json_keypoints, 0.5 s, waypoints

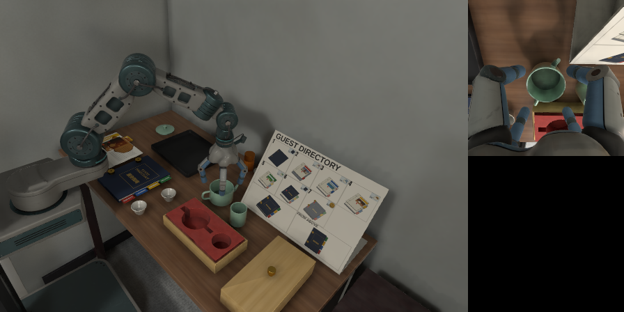R 590 -243 878, 0 0 -100, -64 -76 0, 107, tips 0 -63 158, 63 0 158, 0 63 157, -63 0 158. Base. Camera -27 -922 1651, 57 58 -59, 75 -66 7
{"arm": {"points": [590.0, -242.5, 998.0, 631.2, -194.0, 878.0, 549.1, -291.4, 878.1], "thumb": [0.0, -63.1, 157.6], "index": [63.3, 0.0, 157.5], "middle": [0.0, 63.2, 157.5], "ring": [-63.2, 0.0, 157.6]}, "base": [0.0, 0.0, 0.000]}

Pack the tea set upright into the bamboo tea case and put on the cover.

{"arm": {"points": [589.7, -242.6, 960.4, 632.6, -195.5, 840.4, 547.0, -290.1, 840.4], "thumb": [0.0, -63.3, 157.6], "index": [64.0, 0.0, 157.5], "middle": [0.0, 63.6, 157.5], "ring": [-64.0, 0.0, 157.6]}, "base": [0.2, 0.0, 0.000]}
